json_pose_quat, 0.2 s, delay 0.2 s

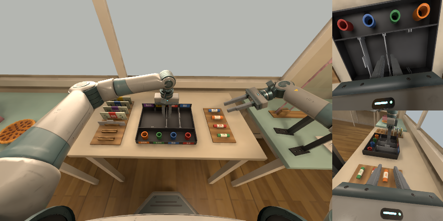R 600 -366 121, 1 87 -50, 100 -1 0, 44. L 592 -4 48, 0 0 -100, 2 100 0, 22. Base. Head 0 47. Camera 136 -2 585, 68 0 -73, 0 -100 0
{"right": {"position": [0.600, -0.366, 0.121], "rotation": [0.352, -0.615, -0.608, -0.357], "gripper": 0.044}, "left": {"position": [0.592, -0.004, 0.048], "rotation": [0.001, 0.009, 1.000, 0.000], "gripper": 0.022}, "base": [0.000, 0.000, 0.000], "head": [0.002, 0.814]}

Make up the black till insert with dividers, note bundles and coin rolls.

{"left": {"position": [0.592, -0.003, 0.065], "rotation": [0.000, 0.013, 1.000, 0.001]}}
